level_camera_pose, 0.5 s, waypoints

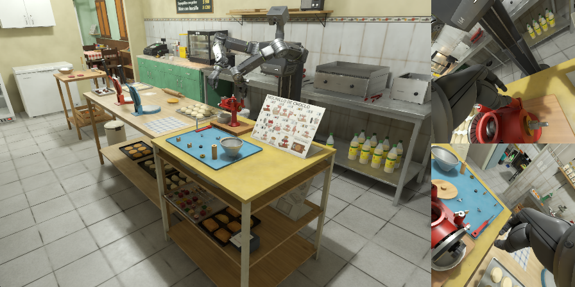R -22 487 1990, 0 100 -1, -68 0 -73, 5, tips 13 27 105, 13 52 105, 6 37 62, -8 34 55, -18 33 50. L 180 532 1894, 1 100 1, -50 2 -86, 4, tips 12 -28 104, 13 -52 105, 6 -37 62, -8 -34 55, -18 -33 50. Base. Camera 765, -1 42 91, 100 3 0
R494622748500600499432500427005t500500500i500500500m500500500r500500500l500500500 L545633723501600501450502414004t500500500i500500500m500500500r500500500l500500500 B500500500

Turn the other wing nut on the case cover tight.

R493622748500600499432500427005r500500501 L544624723500600500467501406017t485510499l500500499
